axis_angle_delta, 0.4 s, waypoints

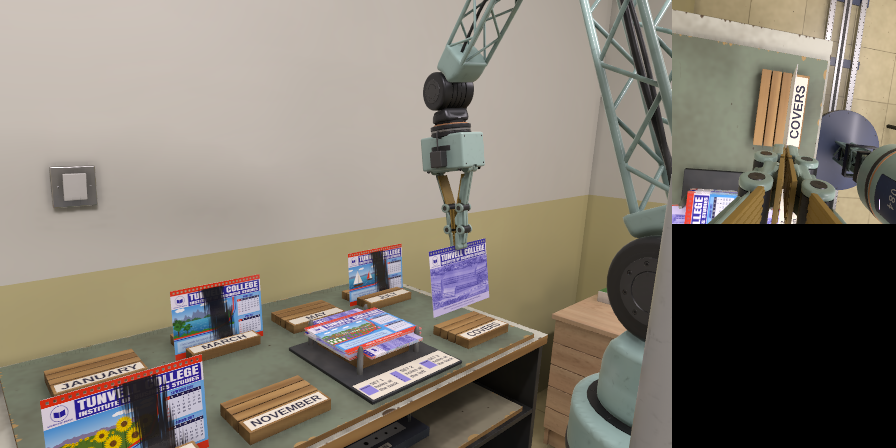R 527 -183 247, -16 -1 -99, -99 0 16, 0. Camera -147 731 498, 76 -62 -20, -63 -78 2

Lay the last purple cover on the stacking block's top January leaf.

position: 4.6 14.2 0.4; rotation: 0.07 1.00 -0.02 12.3
